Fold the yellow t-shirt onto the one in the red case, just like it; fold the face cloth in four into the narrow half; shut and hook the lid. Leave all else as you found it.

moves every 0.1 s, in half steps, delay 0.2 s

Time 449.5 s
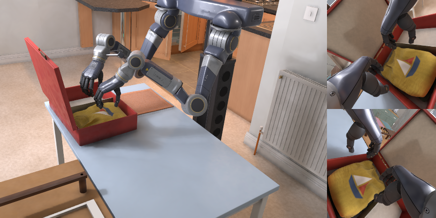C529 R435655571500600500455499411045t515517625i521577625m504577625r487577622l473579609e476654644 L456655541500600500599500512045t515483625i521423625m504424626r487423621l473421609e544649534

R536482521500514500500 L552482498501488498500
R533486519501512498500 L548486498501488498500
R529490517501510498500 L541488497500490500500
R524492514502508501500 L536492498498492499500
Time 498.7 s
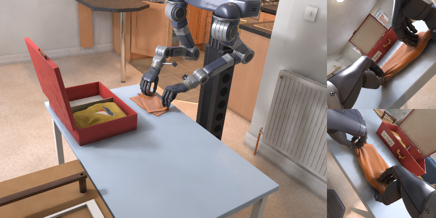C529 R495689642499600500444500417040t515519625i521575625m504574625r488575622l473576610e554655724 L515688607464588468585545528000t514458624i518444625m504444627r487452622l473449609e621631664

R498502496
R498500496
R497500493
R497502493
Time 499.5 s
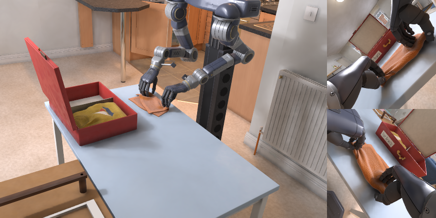C529 R493689640499600500443499418040t515519625i521574625m504574625r488575622l473576610e552657723 L515688606464588468585545528000t514458624i518444625m504444627r487452622l473449609e621631664

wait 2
R500490500t500502500i500498500m500501500r500494500l500495500
R500480500501502498500t500508499i500495499m499499500r500493500l500494500
R498476499501504498500t500504500i500497500m499497501r500497500l500499500
R496478500t500507499i500495499m500498500r500497500l500497500
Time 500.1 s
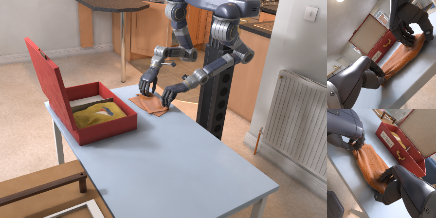C529 R493687640500600500443500418037t515522624i521572626m504574625r488570622l473572610e551657722 L515688606464588468585545528000t514458624i518444625m504444627r487452622l473449609e621631664

R496482500500502500500t501513497i500492498m500496499r500497500l499496500
R496486500500504500500t500498500i500501500m500498500r500501500l500500499
R493490500500504500500i500503501r500503500
R490492501500504500500i500505501
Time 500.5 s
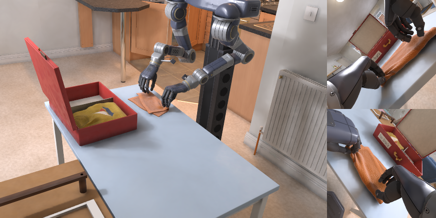C529 R492683640500600500441500420025t516529623i521567625m504570625r488568622l473570609e548659721 L515688606464588468585545528000t514458624i518444625m504444627r487452622l473449609e621631664

R486494503500506500500
R481494505500508500500t500499500
R475494506500506500500
R474496508500506500500
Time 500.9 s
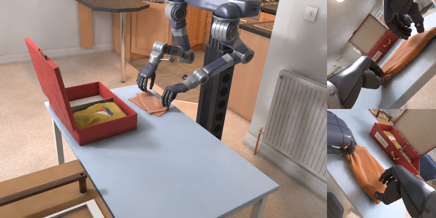C529 R489682640500600500437500422032t515523624i521570625m504570626r488571622l473572609e546659720 L515688606464588468585545528000t514458624i518444625m504444627r487452622l473449609e621631664

R472498509500506500500
R469498509500506500500
R466498510500506500500
R466498510500506500500
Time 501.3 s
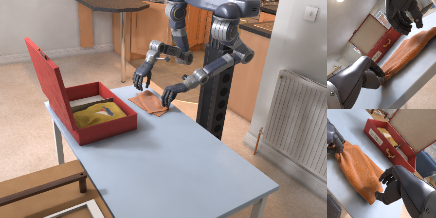C529 R483681642501600500434501425032t515523624i521570625m504570626r488571622l473572609e543661717 L515688606464588468585545528000t514458624i518444625m504444627r487452622l473449609e621631664

R477498507
hold
hold
hold
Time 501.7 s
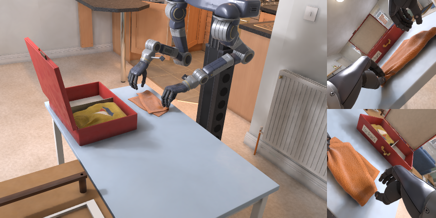C529 R478681644501600500432501427032t515523624i521570625m504570626r488571622l473572609e541661716 L515688606464588468585545528000t514458624i518444625m504444627r487452622l473449609e621631664

hold
R503504502500510500500t500503500i500496500m500496499r500496500l499496500
R507508504500520500500t500504500
R507510504501522503500t500501500i500501500m500499500r500496500
R507512504501520503500t500508499i500497500m500498500
R507514504500518500500t500502500i500498500
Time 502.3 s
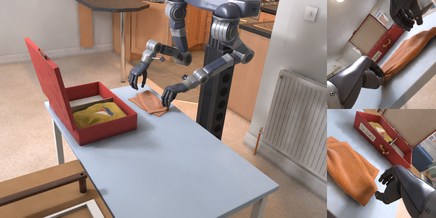C529 R478683644500600500424500435026t515526624i521568625m504567625r488567622l472569609e543661717 L515688606464588468585545528000t514458624i518444625m504444627r487452622l473449609e621631664

R504514505500518500500t500506499i500496499
R502514504500516500500t500498500i501500500m500501500
R503516502500512500500i500501500m500500501
R503518502500508500500t500497501i500501501
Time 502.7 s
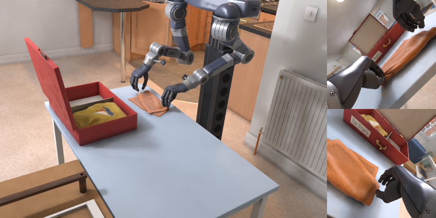C529 R480686645500600500416500446020t515531623i521565625m504566625r488566622l472569609e546660718 L515688606464588468585545528000t514458624i518444625m504444627r487452622l473449609e621631664

R503516502500506500500m500499500
R502510501
hold
hold
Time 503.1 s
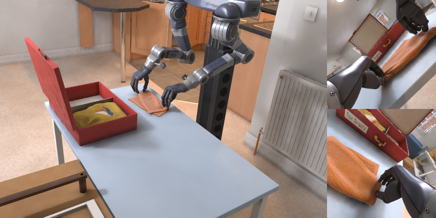C529 R480689645500600500413500450023t515528624i521566626m504566626r488566622l472569609e547659719 L515688606464588468585545528000t514458624i518444625m504444627r487452622l473449609e621631664

hold
R500500500
R500502500
R500504500
R502506501
R502506501
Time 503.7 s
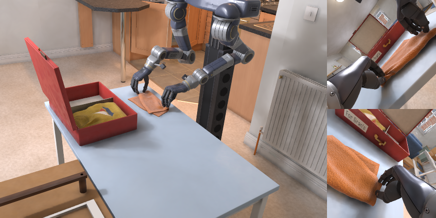C529 R480690645500600500413500450023t515528624i521566626m504565625r488566622l472569609e548659719 L515688606464588468585545528000t514458624i518444625m504444627r487452622l473449609e621631664

R500506500
hold
hold
Rm500501500
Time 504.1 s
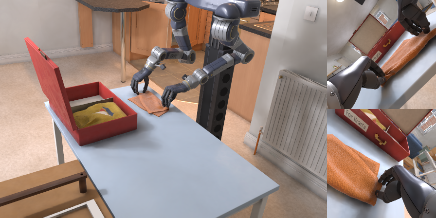C529 R480690645500600500413500450023t515528624i521566626m504566625r488566622l472569609e548659719 L515688606464588468585545528000t514458624i518444625m504444627r487452622l473449609e621631664

Rt499501500
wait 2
Rt500505500i500494500m500496501r500495500l500495500
Rm500496500
R500506500t500505500i500494500m500495500r500495500l500495500
Rt500505500i500493500m500494500r500495500l500495500
R501504503t500506500i500493500r500495500
Rt500506500i500493500m500495500r500495500l500496500
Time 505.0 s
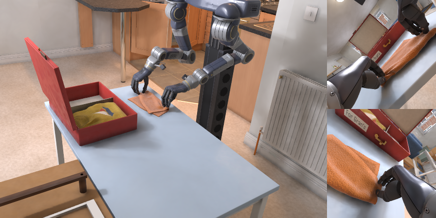C529 R480690645500600500413500450015t515531625i521560626m504561625r488561622l472563609e548659719 L515688607464588468585545528000t514458624i518444625m504444627r487452622l473449609e621631664

Rt500507500i500492499m500494500r500494500l500496500
Rt500507499i500492498r500494500l500496500
Rt500508499i500493498m500494500r500494500l500496500
Rt500503499i499496499m500494500r500494500l500496500
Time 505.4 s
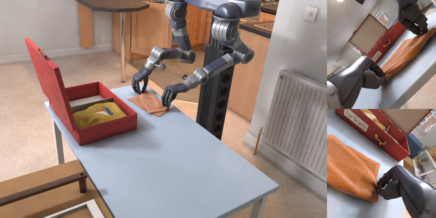C529 R480690645500600500413500450003t515536625i521553626m504554626r488554622l472558609e548659719 L515688606464588468585545528000t514458624i518444625m504444627r487452622l473449609e621631664

R502504501t501502499m500494499l500496500
Rt502518494i498489496m501495497l500494500
Rt504531487i498483493m501493495
Rt506540480i498478490m501491494
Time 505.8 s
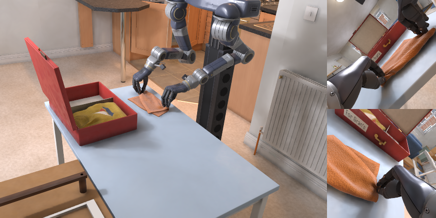C529 R480690645500600500413500450000t514536625i521551626m504550626r488547622l472552609e548659719 L515688606464588468585545528000t514458624i518444625m504444627r487452622l473449609e621631664

hold
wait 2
R502506501
hold
R502504501
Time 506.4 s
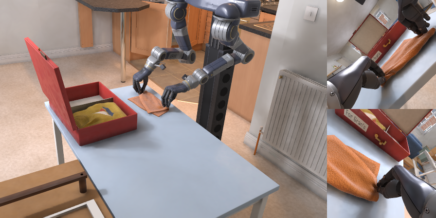C529 R480690645500600500413500450000t513539625i521551626m504550625r488547622l472549609e548659719 L515688606464588468585545528000t514458624i518444625m504444627r487452622l473449609e621631664

hold
hold
hold
R502506501
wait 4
R499492497
R499486495500498500500
R495482492500496500500
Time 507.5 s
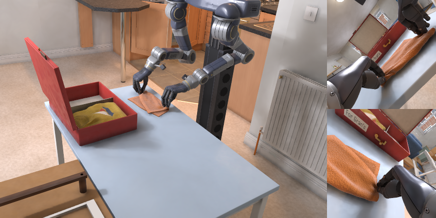C529 R480690645500600500413500450000t513539625i521551626m504550625r488547622l472549609e547659719 L515688607464588468585545528000t514458624i518444625m504444627r487452622l473449609e621631664

R496480491500494500500
R494482487500492500500
R494486487500492500500
R492488486500492500500
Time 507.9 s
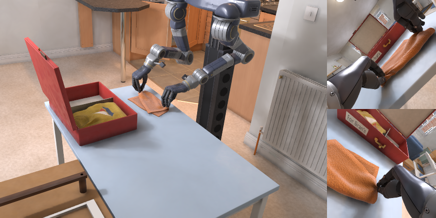C529 R478685643500600500416500446000t513539625i521551626m504550625r488547622l472549609e543661717 L515688606464588468585545528000t514458624i518444625m504444627r487452622l473449609e621631664

R492490486500492500500
R494494490
R499498497500498500500
hold
